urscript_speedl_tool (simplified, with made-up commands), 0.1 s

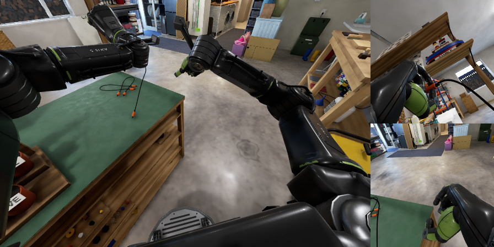R -19 245 516, -60 71 38, 54 0 84, 20, tips 17 22 107, 17 71 108, 6 43 74, -10 41 66, -22 39 59. L -303 99 567, -71 30 63, 25 95 -17, 0, tips 18 -36 106, 18 -57 107, 7 -45 63, -10 -43 56, -22 -42 51. Base. Camera 489, 0 74 67, 100 0 0

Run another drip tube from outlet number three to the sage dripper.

right: speedl(in_tool([0.031, -0.058, 0.127, 0.09, 0.01, -0.13]), a=5)
right: rq_move(202)
right: set_thumb([0.000, 0.000, 0.000])
right: set_index([0.000, 0.000, 0.000])
right: set_middle([0.000, 0.000, 0.000])
right: set_ring([0.000, 0.000, 0.000])
right: set_little([0.000, 0.000, 0.000])
left: speedl(in_tool([0.048, -0.215, -0.092, 0.21, 0.53, 0.13]), a=5)
left: rq_move(255)
left: set_thumb([0.000, 0.000, 0.000])
left: set_index([0.000, 0.000, 0.000])
left: set_middle([0.000, 0.000, 0.000])
left: set_ring([0.000, 0.000, 0.000])
left: set_little([0.000, 0.000, 0.000])
set_base([0.000, 0.000, 0.00])
